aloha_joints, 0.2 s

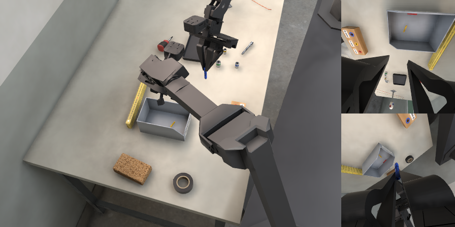R joints 50 43 48 27 61 -25, 415 73 233, 1 61 -79, -93 30 23, 7. L joints 30 33 72 18 69 -69, 490 159 171, -3 -31 -95, 100 -5 -2, 34. Camera 188 636 938, 30 -45 -84, -90 -43 -10
[0.515, 0.571, 1.255, 0.311, 1.204, -1.201, 0.52, 0.868, 0.750, 0.837, 0.463, 1.068, -0.437, 0.10]

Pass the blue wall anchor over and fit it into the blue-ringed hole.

[0.539, 0.618, 1.292, 0.195, 1.148, -1.213, 0.52, 0.980, 0.785, 0.811, 0.283, 1.077, -0.270, 0.03]
